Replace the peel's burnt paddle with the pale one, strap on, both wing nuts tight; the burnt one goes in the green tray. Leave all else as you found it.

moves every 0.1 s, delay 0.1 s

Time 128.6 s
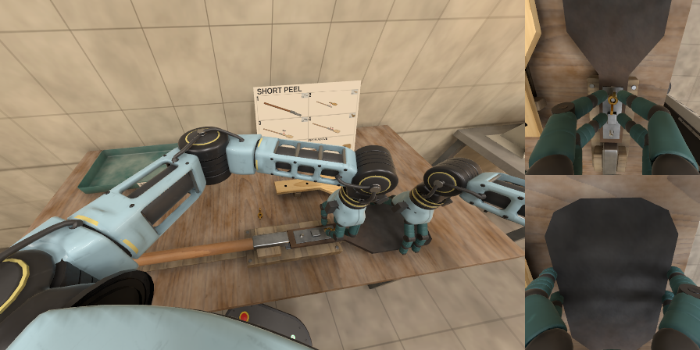C549 R596628312500600500515500401112t519423624i519576625m481576625r481423624e621549244 L546617305500600500511500401009t518512631i519487631m481487631r481512631e471564317 E517549

L498506500500487499500t500494500i500504500m500506500r500495500
L498502500500463499500t500500499i500504500m500506499r500495500
L498500500500441500500i500504500m500500499r500495500
R499501500 L499500500500428500500t500493497i500506497m500508496r500493497
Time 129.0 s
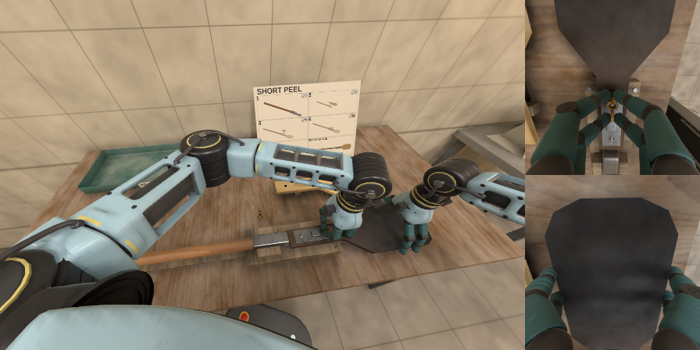C549 R596628312500600500515500401112t519423624i519576625m481576625r481423624e621549244 L546619305500600500531500405002t518509631i519491631m481491632r481509631e470566317 E517549

L499500499500422500500t500482492i500519489m500522488r500481489e501508498
L499500499500420500500t500474486i500530479m500534477r500470479
L499499500500419500500t500474484i500534475m500537473r500467475
L499499499500419500500
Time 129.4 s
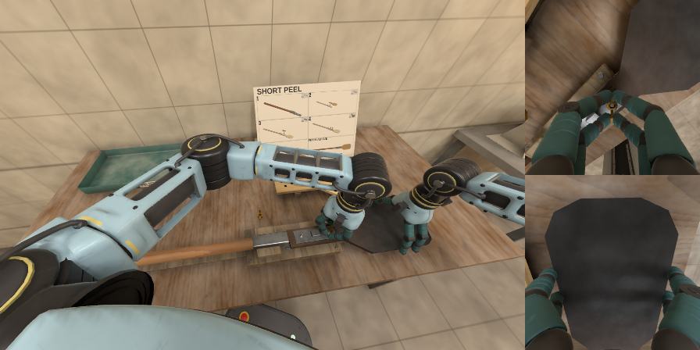C549 R596628312500600500515500401112t519423624i519576625m481576625r481423625e621549244 L546620305500600500592500461000t518506630i519493630m481492631r481506630e471568316 E517549

L499499499500420500500m500536474
L499499499500420500500t500476485e501511497
L499499499500420500500
L499499499500419500500
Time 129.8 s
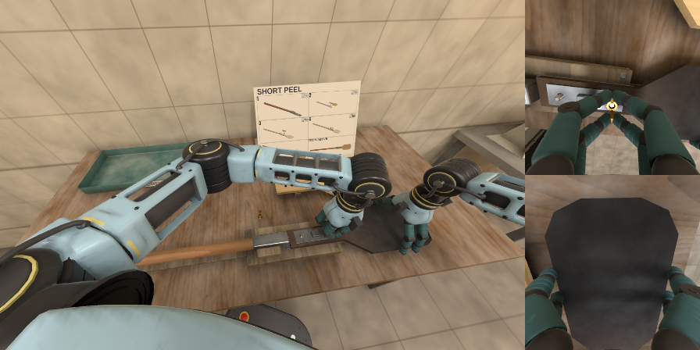C549 R596628312500600500515500401112t519423624i519576625m481576625r481423625e621549244 L546620305500600500588500547000t518506630i519493630m481493631r481506630e471571316 E517549

L500499499500419500500
L500499499500420500500
L500499499500430500500t500487494i500519490m500520490r500482490
L500499499500448500500t500501500i500501500m500501500r500501500
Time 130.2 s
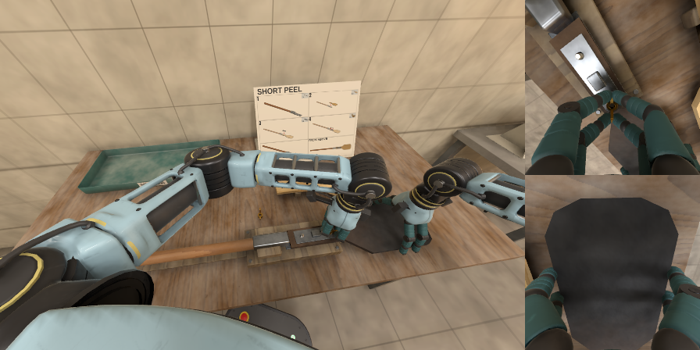C549 R596628312500600500515500401112t519423624i519576625m481576625r481423625e621549244 L546620305500600500510500600000t518506630i519493630m481492631r481506630e471574315 E517549

L500494499500473500500t500502500i500498500m500498500r500502500
L500486500500497499500t500504500i500496500m500496500r500504500
L500482500500522499500t500507499i500492499m500493499r500507499
L499486500500547500500t500507500i500492500r500507500e501491502
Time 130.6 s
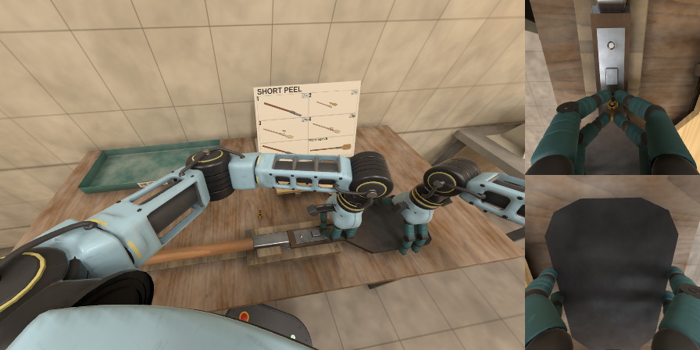C549 R596628312500600500515500401112t519423624i519576625m481576625r481423625e621549244 L547617305500600500490500600005t518510631i519490630m481489631r481510631e471573315 E517549

L499493499500565500500t500505500i500496500
L499497499500575500500i500499501
L499499500500579500500
L499500500500580500500
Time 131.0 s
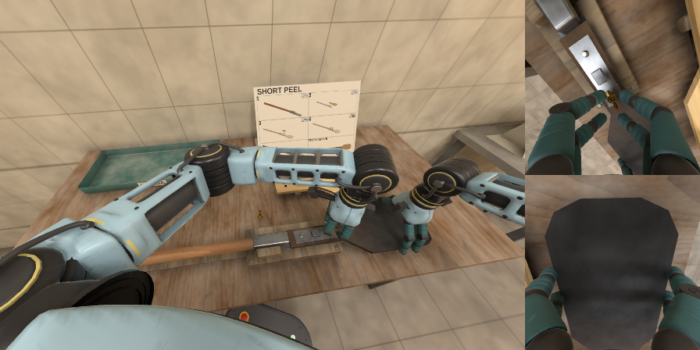C549 R596628312500600500515500401112t519423624i519576625m481576625r481423625e621549244 L546615305500600500556500583016t518516631i519484631m481484631r481515631e471570316 E517549

L499499500500580500500
L499500500500580499500
L499499500500580499500
L499499500500581499500
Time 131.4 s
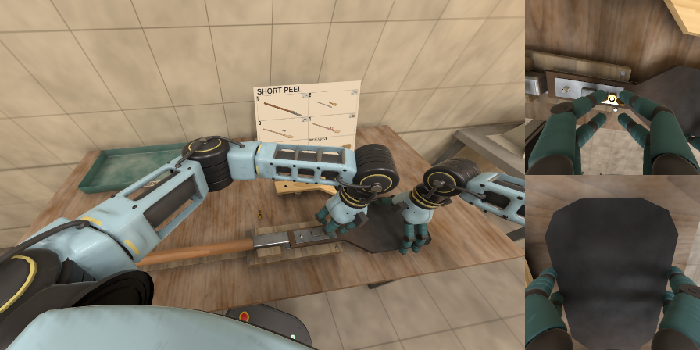C549 R596628312500600500515500401112t519423624i519576625m481576625r481423625e621549244 L547615305500600500600500508016t518516631i519484631m481484631r481516631e471567317 E517549

L499500499501581500500
L499500500501581500500
L498500499500580500500e501497500
L498499500500580500500
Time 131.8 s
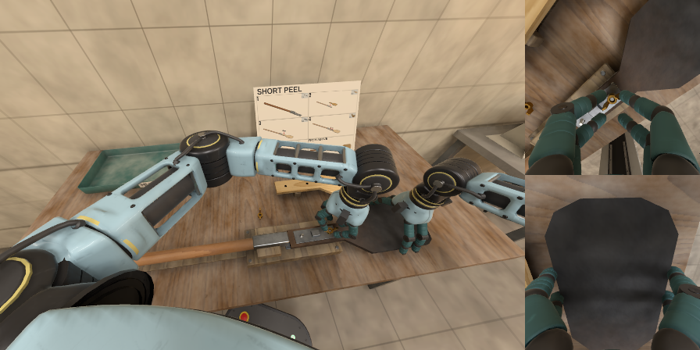C549 R596628312500600500515500401112t519423624i519576625m481576625r481423625e621549244 L547615305500600500560500420016t518516631i519484631m481484631r481516631e471564317 E517549

L499504500500565499500t500496500i500505500m500504500r500496500
L499513500500539499500
L499517500500516500500t500496500i500505500m500504500r500496500
Lt500496500i500505500m500504500r500496500
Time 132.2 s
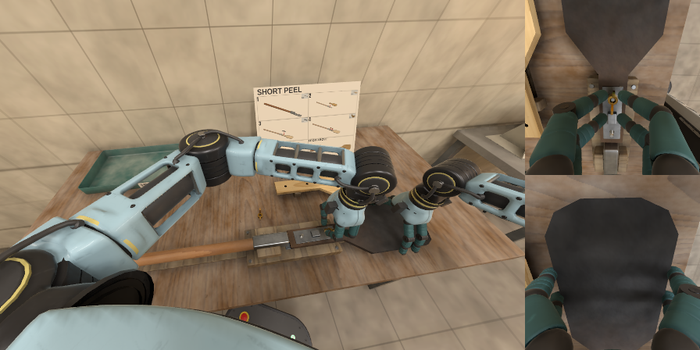C549 R596629312500600500515500401112t519423624i519576625m481576625r481423625e621549244 L547617305500600500510500401009t518513631i519488631m481487631r481513631e471566317 E517549

Lt500496500i500505500m500504500r500496500
L499502499t500496500i500505500m500504500r500496500
Lt500498500i500505499m500504500r500498500
Lt500501500i500500499m500504500r500501500
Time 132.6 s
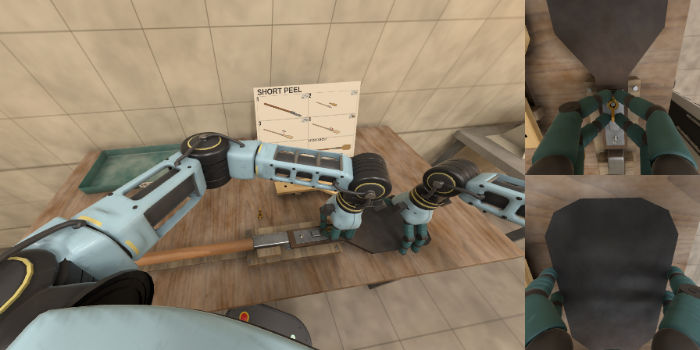C549 R596629312500600500515500401112t519423624i519576625m481576625r481423625e621549244 L546620305500600500509500400002t518509631i519492632m481491631r481509631e471566317 E517549

Lt500499500i500503499m500501500r500499500
Lt500490495i500516492m500513493r500485493
L499500499500496500500t500481490i500529483m500525484r500472483
L499500499500475500500t500481490i500529482m500526484r500472483
L499499499500451500500t500485493i500524486m500521488r500477487
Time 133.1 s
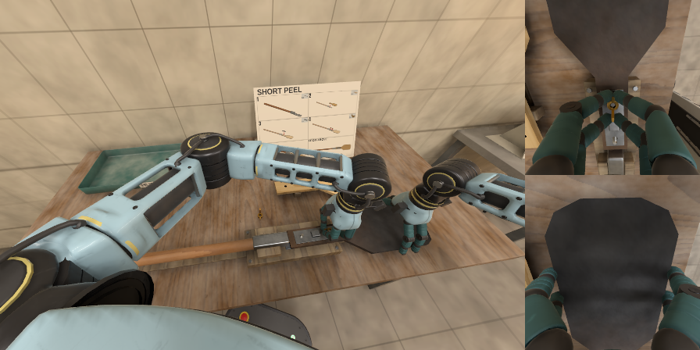C549 R596629312500600500515500401112t519423624i519576625m481576625r481423625e621549244 L546620305500600500516500401000t518508630i519494631m481493630r481507630e471566317 E517549

L499499499500433499500t500487494i500521489m500518490r500481490
L499499499500424499500t500489495i500519490m500516491r500483491
L499499499500421500500t500490495i500517491m500515492r500485492
L499499499499420500500t500490496i500516492m500514493r500486493e501510498
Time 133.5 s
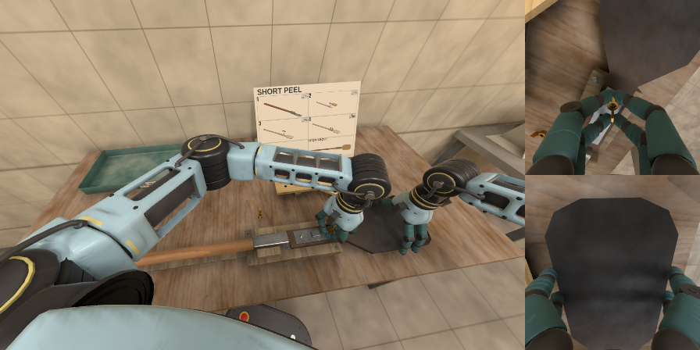C549 R596629312500600500515500401112t519423624i519576625m481576625r481423625e621549244 L546620305500600500581500441000t518508630i519494631m481493630r481507630e470568316 E517549

L500499499500420500500t500491496i500515492r500487494
L500499499500419500500i500515493m500513494
L500499499500419500500i500514493r500488494
L500499499500419500500t500492497r500489495
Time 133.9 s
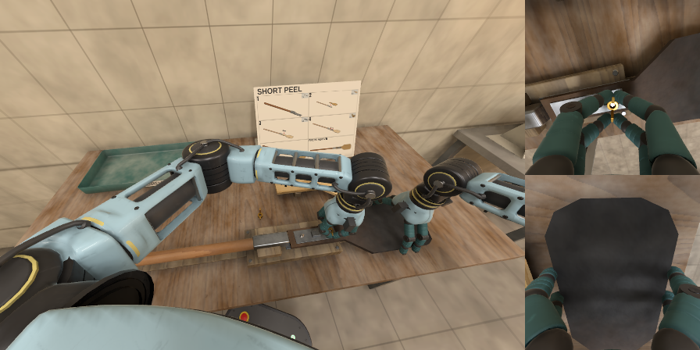C549 R596628312500600500515500401112t519423624i519576625m481576625r481423625e621549244 L546619305500600500596500526000t518508630i519493631m481492630r481507630e471571316 E517549

L500499499500420500500m500512494e502511496
L500499499500420500500
L500499500500420500500
L501499500500422500500t500494498i500510496m500509496r500492497
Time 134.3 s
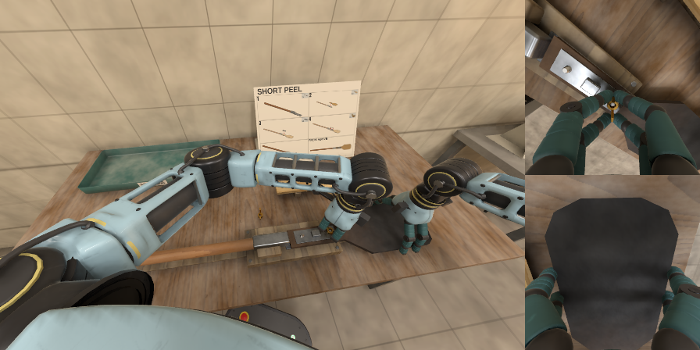C549 R596628312500600500515500401112t519423624i519576625m481576625r481423625e621549244 L546619305500600500550500587000t518509631i519493631m481492630r481507630e471574315 E517549

L501499500500438500500t500498499i500503499m500503499r500497499
L500498500500459499500t500501500i500499500m500499500r500501500
L500491500500486499500t500503500i500497500m500497500r500503500e501493502
L500483500500509499500t500505500i500495500m500496500r500505500e502485504
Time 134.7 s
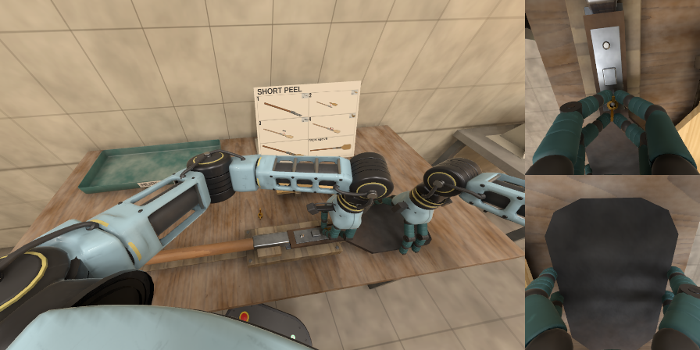C549 R596628312500600500515500401112t519423624i519576625m481576625r481423625e621549244 L547619305500600500488500599002t518510631i519492632m481490631r481508631e472576314 E517549

L499483500500535500500t500506499i500491499m500494499r500507500e501481505
L499489500500557500500t500504500i500493500m500495500
L498496500500571500500i500496500m500497500
L499499500500577500500
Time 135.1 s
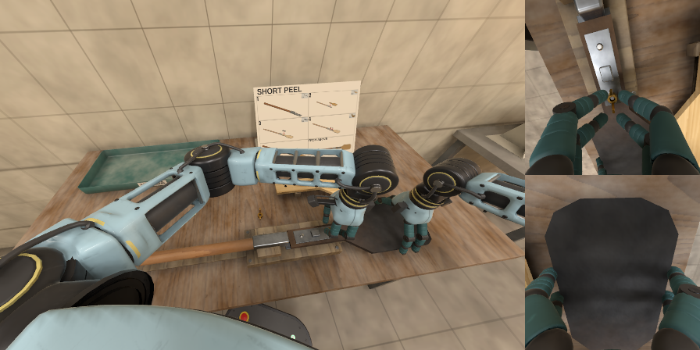C549 R596628312500600500515500401112t519423624i519576625m481576625r481423625e621549244 L547615305500600500527500596015t518516631i519485631m481485631r481515631e471570316 E517549

L499499499500579500500
L499499499500580500500
L499499500500581500500
L499499500500581499500
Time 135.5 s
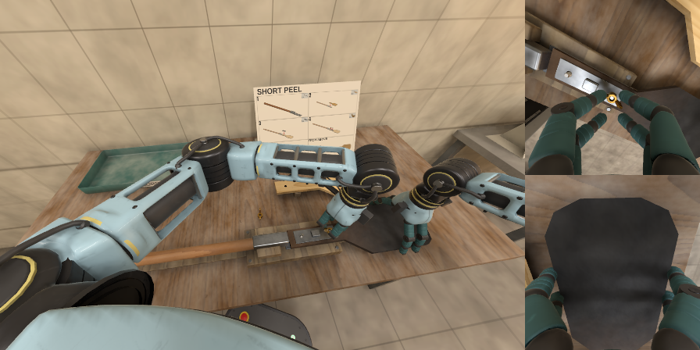C549 R596628312500600500515500401112t519423624i519576625m481576625r481423625e621549244 L547615305500600500595500530016t518516631i519484631m481484631r481516631e471567316 E517549

L499500500500581499500
L499500500500580499500
L498500499501580500500
L498500500501580500500e501498500
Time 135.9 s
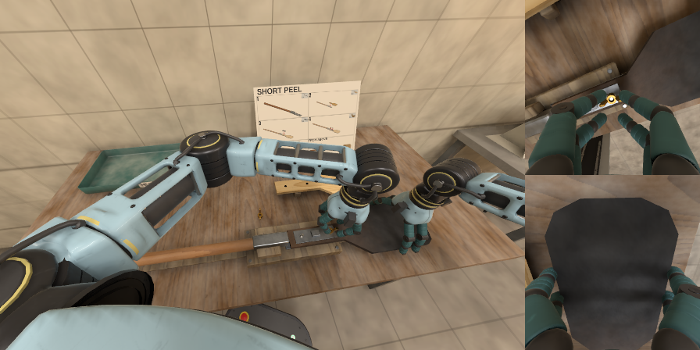C549 R596628312500600500515500401112t519423624i519576625m481576625r481423625e621549244 L547615305500600500589500454016t518516631i519484631m481484631r481516631e471564317 E517549

L499499500500581500500
L499501500500576500500t500495500i500505500m500504500r500496500
L499508500500553499500
L499516499500526499500t500495500i500506500m500504500r500496500
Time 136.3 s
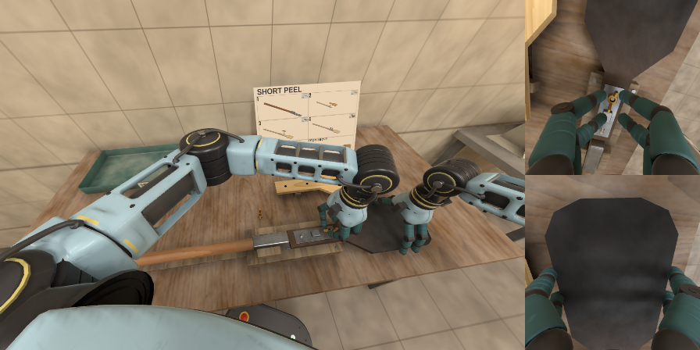C549 R596628312500600500515500401112t519423624i519576625m481576625r481423625e621549244 L547615305500600500523500403012t518514631i519486631m481486631r481514631e471564317 E517549

L499516499t500495500i500506500m500504500r500496500
L499510500500497500500t500495500i500506500m500504500r500496500
L499503500500477500500t500499500i500506500m500504500r500496500
L499501500500455500500i500501499m500502500r500496500
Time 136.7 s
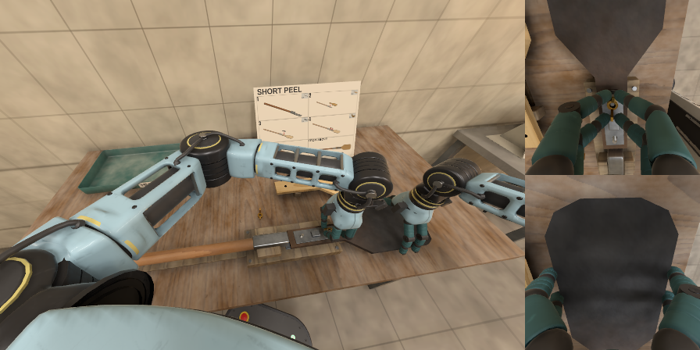C549 R596628312500600500515500401112t519423624i519576625m481576625r481423625e621549244 L547619305500600500515500401001t518509632i519493632m481490631r481509631e471566317 E517549

L499500500500438500500t500500499i500500499m500499500r500496500
L499500499500430500500t500497499i500504499m500502499r500499500
L499500499500427500500t500493498i500509497m500508497r500495498
L499500499500427500500t500490496i500513494m500514494r500491495
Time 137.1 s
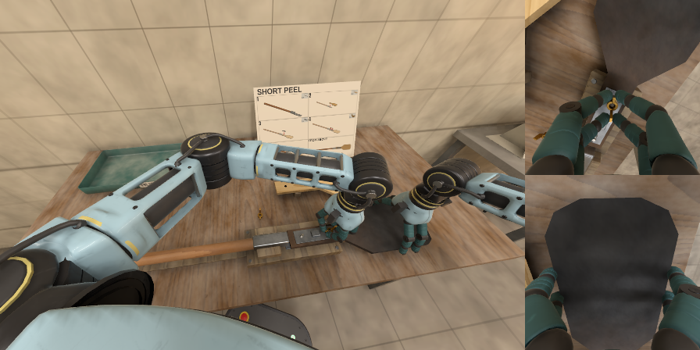C549 R596628312500600500515500401112t519423624i519576625m481576625r481423625e621549244 L547619305500600500570500428001t518510631i519493631m481489631r481507631e471567317 E517549

L499500499500427500500t500490496i500515493m500516493r500490495
L499500499500426500500e500510498
L499500499500426500500
L499500498500426499500m500514494
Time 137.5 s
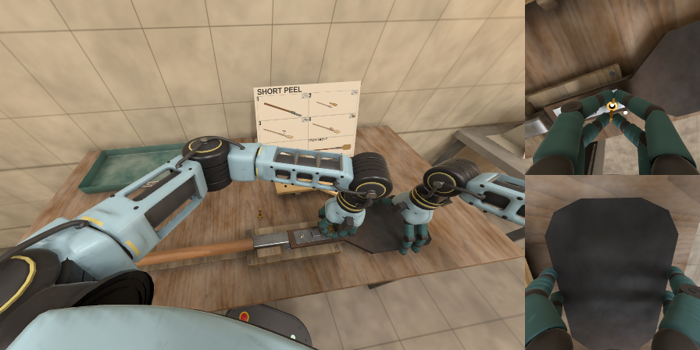C549 R596628312500600500515500401112t519423624i519576625m481576625r481423625e621549244 L546620305500600500599500512000t519509631i519494631m481490631r481506630e471569316 E517549

L500500498500426500500
L500500499500426500500
L500500499500426500500
L501500499500426499500
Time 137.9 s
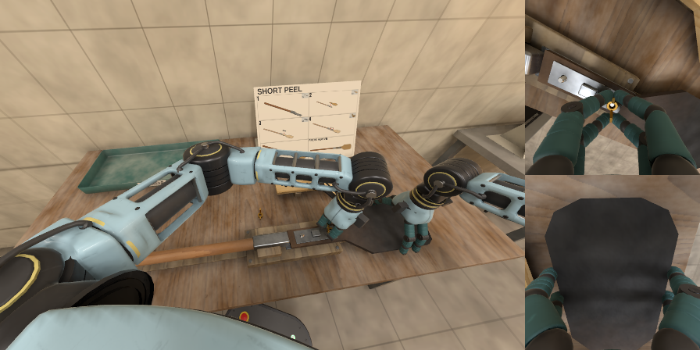C549 R596628312500600500515500401112t519423624i519576625m481576625r481423625e621549244 L546619305500600500567500575000t519509631i519494631m481490631r481506630e471572315 E517549

L501500499500426499500e502513495
L501500499500426499500
L501500499499426500500
Rm500474509r500530510 L501499500499430500500e501501499
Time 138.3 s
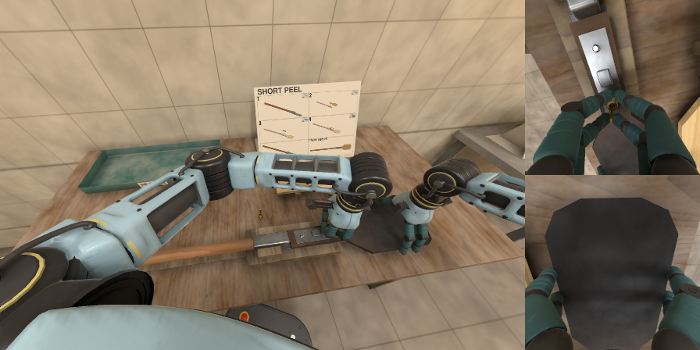C549 R596628312500600500515500401112t519423624i519576625m481576625r481423625e621549244 L546619305500600500491500600000t519509631i519494631m481491631r481506630e471576314 E517549

L501495500500449500500
L501490500
L500485500
L500483500
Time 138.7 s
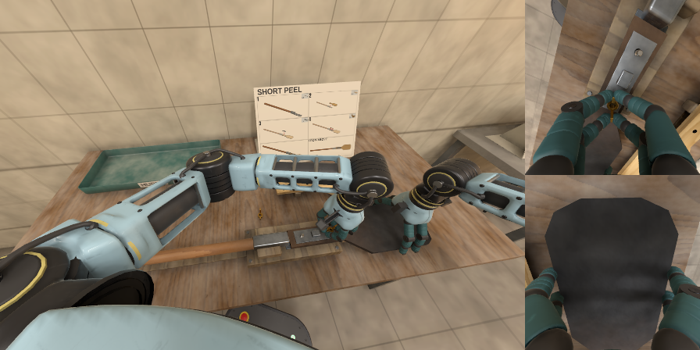C549 R596628312500600500515500401112t519423624i519576625m481576625r481423625e621549244 L547618305500600500441500581000t519509631i519494631m481491631r481507631e472574315 E517549

L499486500
hold
hold
hold
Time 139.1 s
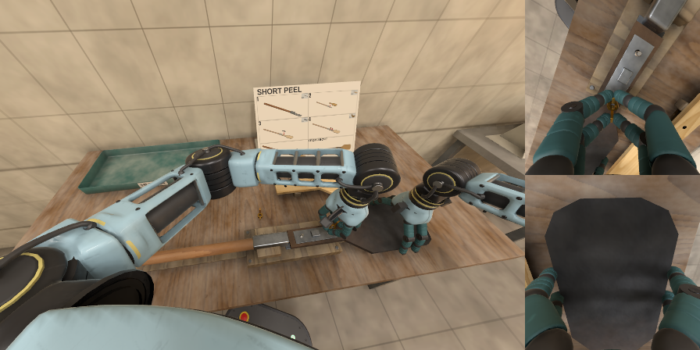C549 R596628312500600500515500401112t519423624i519576625m481576625r481423625e621549244 L546614305500600500440500580000t519509631i519494631m481491631r481507631e472573315 E517549

hold
L480501510500505500500e480491511
L461502522500511500500e459490518
L446503531500515500500
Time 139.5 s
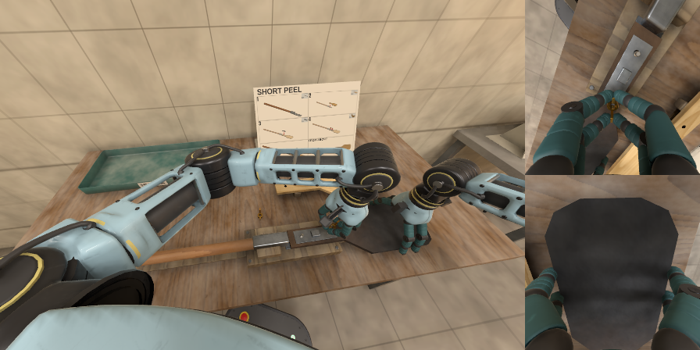C549 R596628312500600500515500401112t519423624i519576625m481576625r481423625e621549244 L542614308500600501444500583000t519509631i519494631m481491631r481507631e467571317 E517549

L439503534499517500500
L438504534499517500500t500492496i500515492
L439505533500518500500
L447512529500518501500
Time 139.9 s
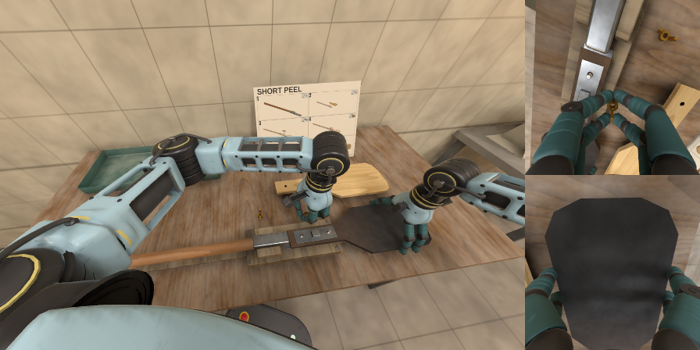C549 R596628312500600500515500401112t519423624i519576625m481576625r481423625e621549244 L526615317501600500458500591000t519509631i519494631m481491631r481507631e447570321 E517549

L458521523500518501500
L472532515500518501500
L485539508500517501500
L493538503500512500500
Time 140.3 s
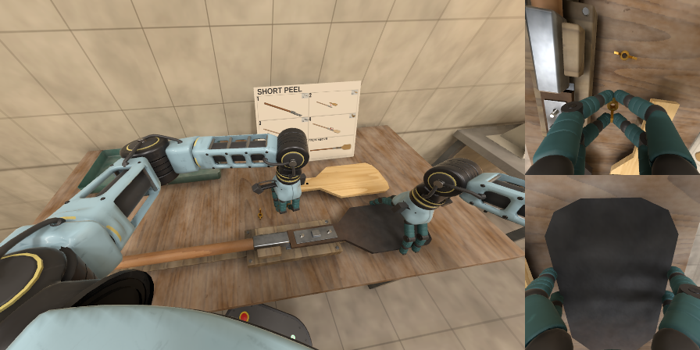C549 R596628312500600500515500401112t519423624i519576625m481576625r481423625e621549244 L513622324501600500477500597000t519509631i519495631m481491631r481507631e436573320 E517549

L497532500t500494498i500511495m500510496r500492496
L498520499t500498500i500504499m500503499r500497499
L499511499t500501500i500499500m500499500r500501500
Lt500503500i500497500m500497500r500503500
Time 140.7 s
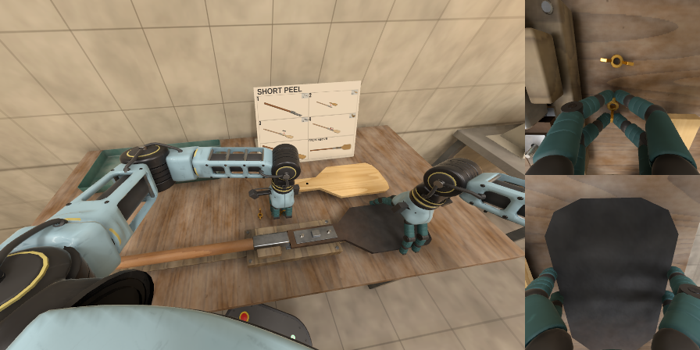C549 R596628312500600500515500401112t519423624i519576625m481576625r481423625e621549244 L512632325500600500485501599000t519510631i519494632m481491631r481507631e435576319 E517549

Lt500505499i500495499m500495499r500505499
Lt500507499i500490499m500493499r500508500
Lt500504500i500492500m500495500r500506500
Li500495500
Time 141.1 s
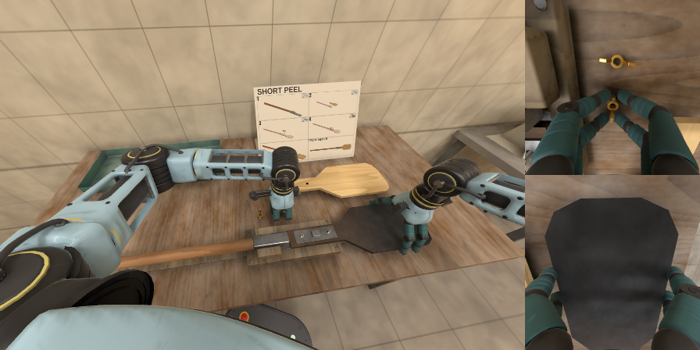C549 R596628312500600500515500401112t519423624i519576625m481576625r481423625e621549244 L512633325501600500485500599015t519517631i519486631m481484631r481514631e435576319 E517549

hold
L500493499t500504500i500495500m500495500r500506500
L501480497
L504467494
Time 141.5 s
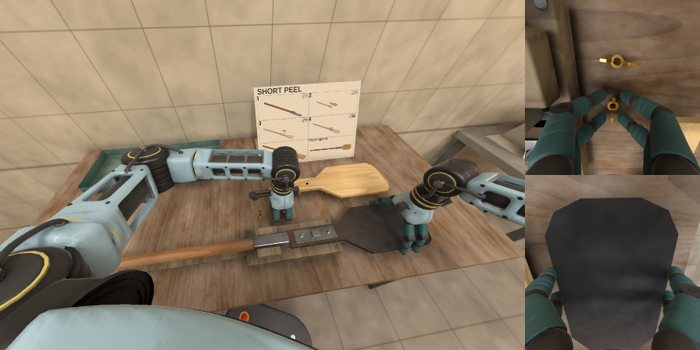C549 R596628312500600500515500401112t519423624i519576625m481576625r481423625e621549244 L512631325501600500485500599022t519519631i519481631m481481631r481519631e435576320 E517549

L509459488
L516460480
L525468471
L532480463
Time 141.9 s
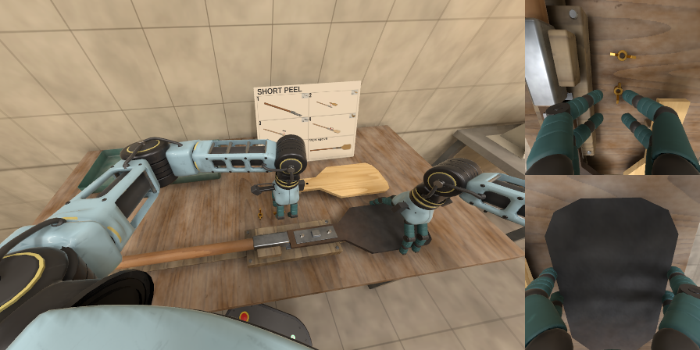C549 R596628312500600500515500401112t519423624i519576625m481576625r481423625e621549244 L517619319501600500485500599025t519521631i519480631m481479631r481521631e441572321 E517549

L537490458
L536498458
L531505463
L522511473
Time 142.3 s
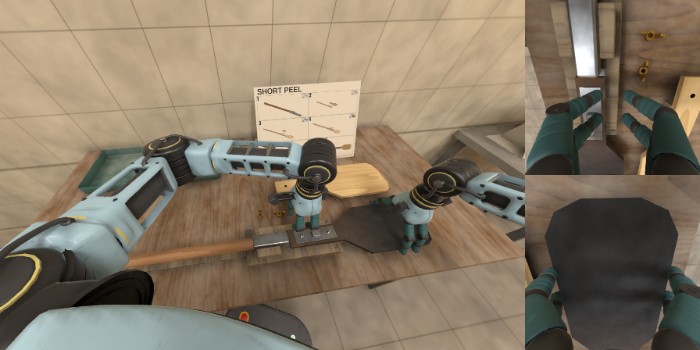C549 R596628312500600500515500401112t519423624i519576625m481576625r481423625e621549244 L529617307500600500485500599025t519521631i519480631m481479631r481521631e454572321 E517549

L513517484
L506518492
L501515497
L499510499
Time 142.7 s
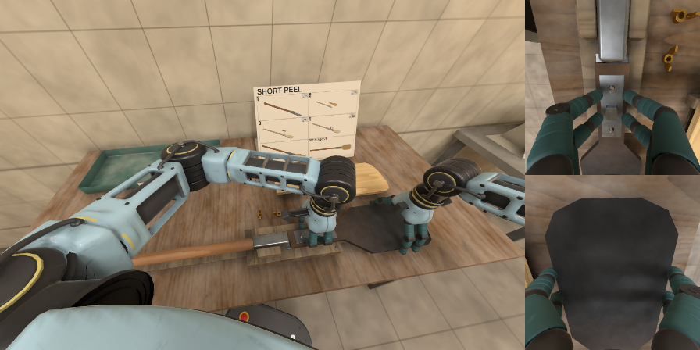C549 R596628312500600500515500401112t519423624i519576625m481576625r481423625e621549244 L532622303500600500485500599025t519521631i519480631m481479631r481521631e458574319 E517549

hold
hold
Lt500496500i500505500m500504500r500496500
hold
Lt500496500m500504500
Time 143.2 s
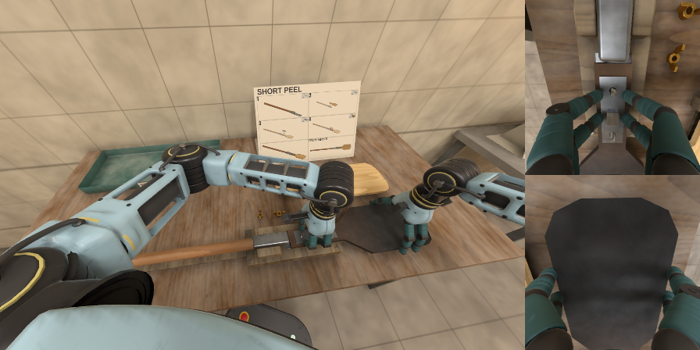C549 R596628312500600500515500401112t519423624i519576625m481576625r481423625e621549244 L532623303500600500485500599023t519519631i519481631m481480631r481520631e457574319 E517549

Lt500495500i500506500m500505500r500496500
Lt500495500m500505500r500496500
Lt500501500i500505500m500505500r500496500
Lt500495498i500507497m500506498r500494498
Lt500485494i500522490m500521491r500479491
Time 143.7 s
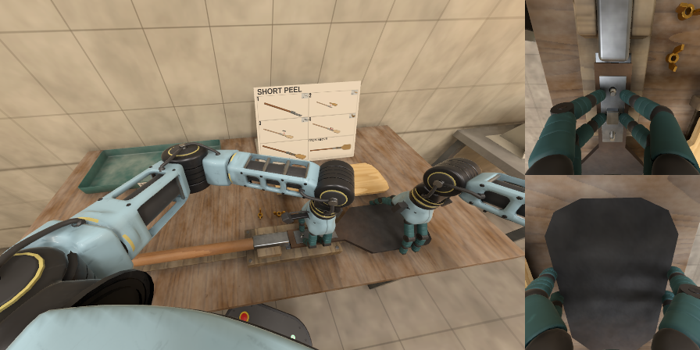C549 R596628312500600500515500401112t519423624i519576625m481576625r481423625e621549244 L532623303501600500485500599018t519517631i519484631m481484631r481518631e458574319 E517549

Lt500476488i500534480m500533481r500467481
Lt500473486i500538476m500537476r500463477
hold
Ri500475509m500475509r500529510
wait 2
L499497500
L499492500
L500485501
L500481504
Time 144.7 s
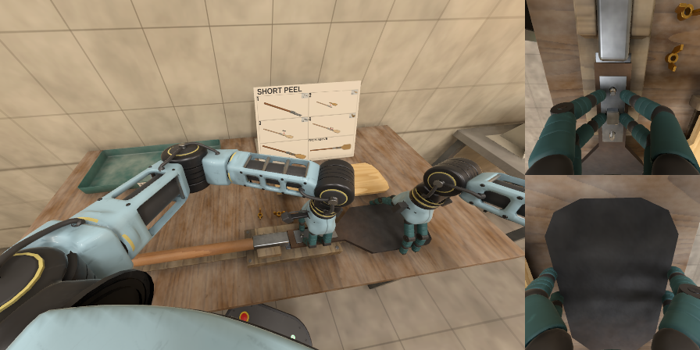C549 R596628312500600500515500401112t519423624i519576625m481577625r481423625e621549244 L532620303501600500485500599018t519517631i519484631m481484631r481517631e458574319 E517549

Rt500512506i500475509m500476509 L500484515
L500490528
Rr500528509 L501497541
Rt500511505i500477508m500478508r500526509 L502502548
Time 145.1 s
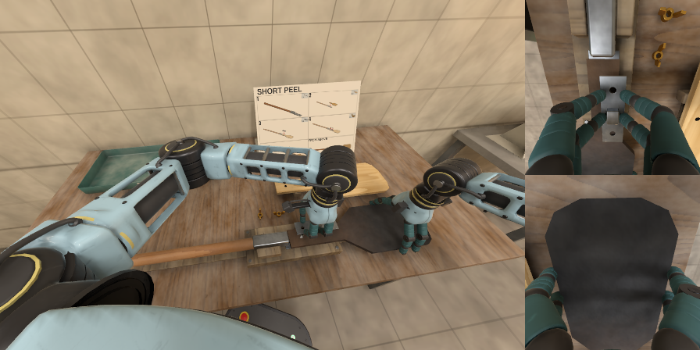C549 R596628312500600500515500401112t519423624i519576625m481577625r481423625e621549244 L533617310500600499485501599018t519517631i519484631m481484631r481517631e457571320 E517549

Rt500510505i500479508m500480508r500525509 L501509549
Rt500509504i500480507m500481507r500523508 L501517545
Ri500481507m500482507 L500528532
Ri500482507r500522508 L500536520
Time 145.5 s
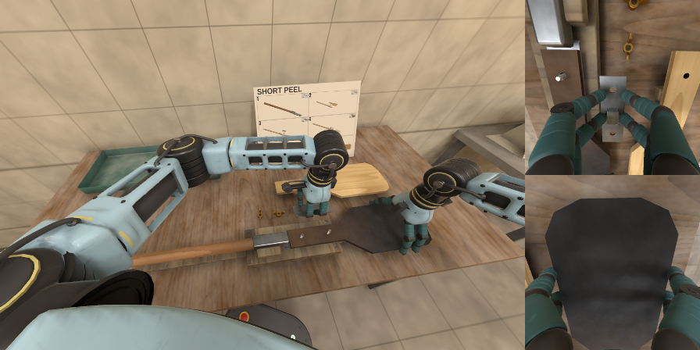C549 R596628312500600500515500401112t519423624i519576625m481577625r481423625e621549244 L533622325500600499485501599018t519517631i519484631m481484631r481517631e457571320 E517549

Ri500481508 L499536509
Rt500510505i500478508m500479508r500525509 L499531503m500537477
Rt500511505i500477509m500478508r500526509 L499521500t500481491i500529484m500528485r500472485
L499512499t500496498i500508496m500508496r500491496
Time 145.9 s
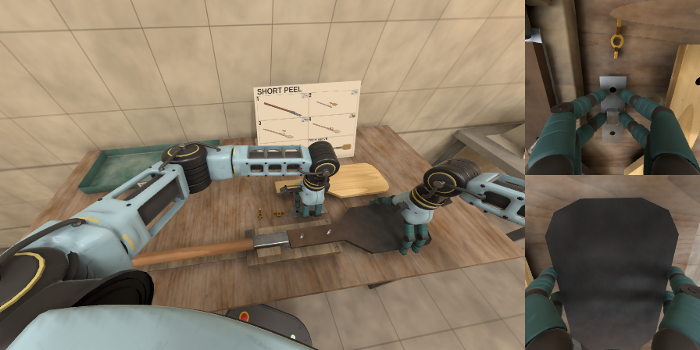C549 R596628312500600500515500401112t519423624i519576625m481577625r481423625e621549243 L533633327500600499485501599018t519517631i519484631m481484631r481517631e457575319 E517549

Rr500525509 Lt500507500i500493500m500493500r500506500
Lt500509500i500490500m500490500r500509500
Lt500509500i500488500m500488500r500510500
Rt500510505i500479508m500479508 Lt500504500i500494500m500494500r500505500
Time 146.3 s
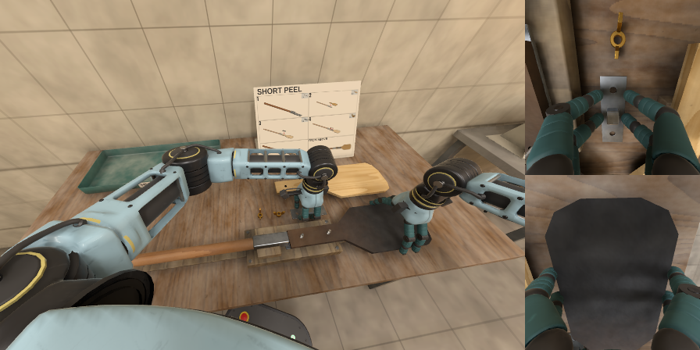C549 R596628312500600500515500401112t519423624i519576625m481577625r481423625e621549244 L533634327501600500485500599033t519525631i519476631m481476631r481524631e457576319 E517549

hold
Lt500499500
Rt500505503i500490505m500490505r500512506 L500491498t500512500i500485500m500487500r500513500
Rt500501500i500500501m500500499r500501500 L501476496t500514500i500481500m500484500r500514500
R499500499t500498498i500502498m500502498r500498498 L506464490i500480499m500483499
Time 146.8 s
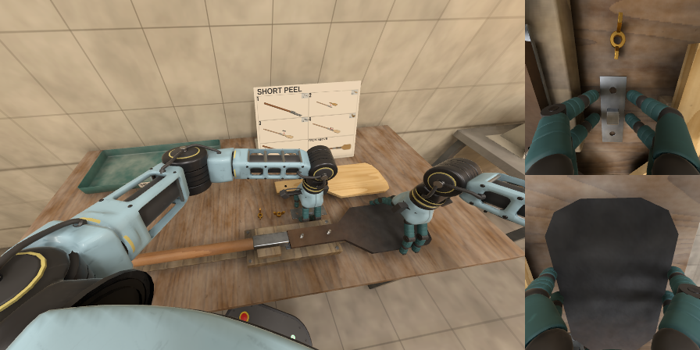C549 R596628312500600500515500401112t519422624i519577625m481577624r481423624e621549244 L534633327501600500485500599045t519532631i519471631m481470631r481531631e457575319 E517549

Rt500496497i500503497m500504497r500496497 L512457481i500483499m500487499
R499498499t500490494i500509494m500509495r500490494 L521463468i500486498m500489499
R499496499i500510494m500509495 L529477458i500498500m500498500
R499489499t500495497i500507496m500506496 L533493453i500505501m500503501
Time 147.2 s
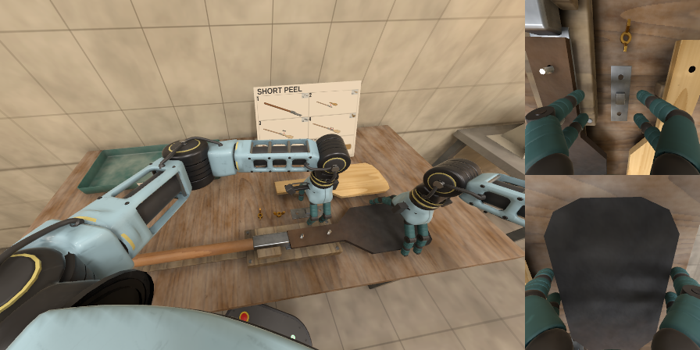C549 R596628312500600500515500401112t519415619i519584620m481584620r481416620e621549243 L538621320501600500485500599071t519540631i519452630m481455630r481539631e463570318 E517549

R499478499i500502498 L532505455i500507501m500505501
R503466500 L525513464
R509456501 L516519476i500503500
R515450502 L507519487t500488500i500511500m500511500r500488500
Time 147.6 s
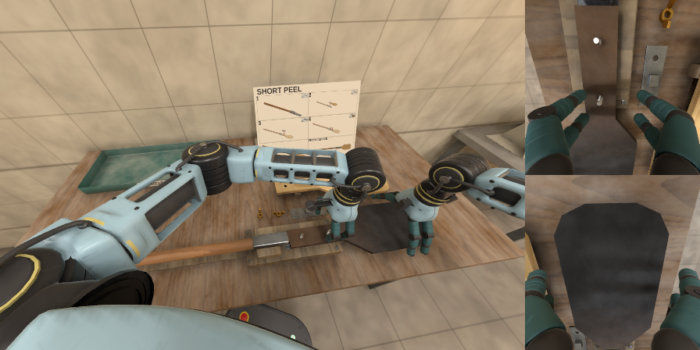C549 R597616310500600500514500401112t519413618i519587618m481586619r481412618e621542240 L549617306500600500485500599065t519540631i519459631m481459631r481539631e473567314 E517549

R519447502m500502499 L502514494i500512500m500512500
R517454502i500502499 Lt500493500i500512500m500511500
R511470501 L499503499t500494499i500511498m500510498r500490498
Lt500484496i500523494m500524493r500477493
